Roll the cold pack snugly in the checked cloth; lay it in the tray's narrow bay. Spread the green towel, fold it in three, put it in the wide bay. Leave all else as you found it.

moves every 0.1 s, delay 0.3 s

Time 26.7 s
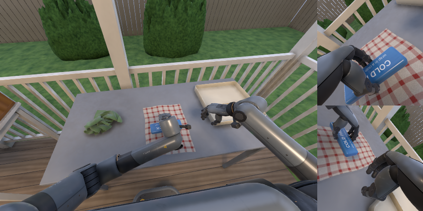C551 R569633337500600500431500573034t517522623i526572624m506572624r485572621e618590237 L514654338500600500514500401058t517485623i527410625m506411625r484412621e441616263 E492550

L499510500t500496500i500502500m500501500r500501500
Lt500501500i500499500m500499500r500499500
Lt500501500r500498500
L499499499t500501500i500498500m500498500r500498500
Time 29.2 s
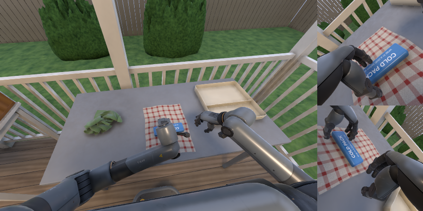C550 R560642329500600499442501581036t517521623i526573625m506573624r485573621e613596230 L509654328500600500508500400069t517496624i527412625m506410625r484411621e434618257 E492550

R475522481500509499500e466514477 L484507473499505500500t500498500i500505500m500505500r500505500
R484514487500506499500e478507485 L490505483499503500500t500498500i500505500m500505500r500505500
R493507494 L496502492t500502500i500501500m500502500r500505500
L499501498t500496499i500502499
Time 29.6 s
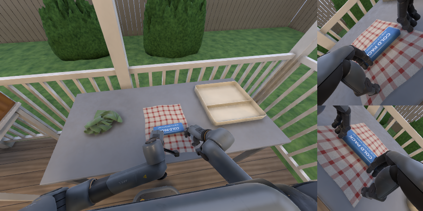C550 R545656317500600499460501592039t517519623i526575625m506575624r485575621e597607217 L500658312500600499497499400050t517485624i527418625m506418625r484418621e420618245 E492550

Lt500499500i500502500m500502500
Lt500497500i500503500
R500501500 L500501500t500499500i500501500m500502500
R500506500 L500506499t500495500i500502500m500502500
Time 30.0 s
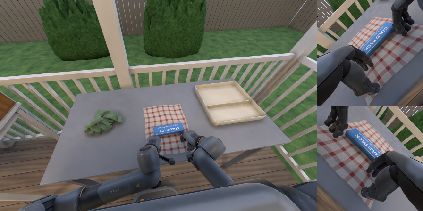C550 R541660313500600499465501594039t517519623i526575625m506575624r485575621e591609213 L497660307500600499494499400045t517484624i526422625m506422625r485424621e416617241 E492550

R500512501 L501512499t499500500i500501500m500501500
R500515501 L501514498t500501500
R500514500 L500514498t500502500i500499500
R500508500 L500509498
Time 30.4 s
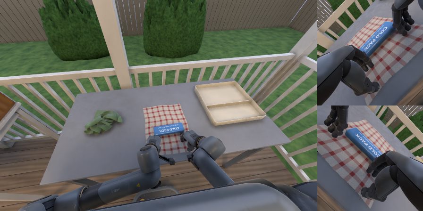C550 R541661313501600499465501594039t517519623i526575625m506575624r485575621e591609213 L498661307500600498494498400039t517481624i526425624m506425625r485425621e416617241 E492550

hold
R501505499
Rt500499501m500501501
Ri500502501
